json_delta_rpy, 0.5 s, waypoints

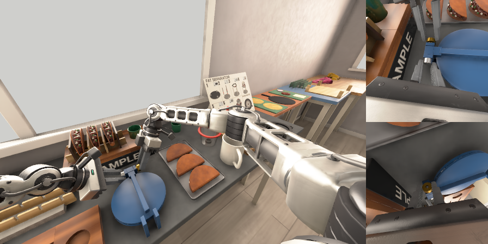R 510 -109 46, -15 47 -87, -99 -3 16, 24. L 506 -25 36, 23 -70 -68, -95 -2 -31, 20. Base. Head -32 30. Camera 116 -48 443, 73 -46 -50, -54 -84 0

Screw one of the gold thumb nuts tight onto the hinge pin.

{"right": {"position": {"x": -6.4, "y": -1.5, "z": -5.5}, "rotation": {"roll": 0.0, "pitch": -27.4, "yaw": -0.2}, "grip": 0.13}, "left": {"position": {"x": 3.3, "y": 0.9, "z": 1.8}, "rotation": {"roll": -1.0, "pitch": 25.6, "yaw": 0.0}, "grip": 0.32}, "head": {"pan": 0.1, "tilt": 0.0}}
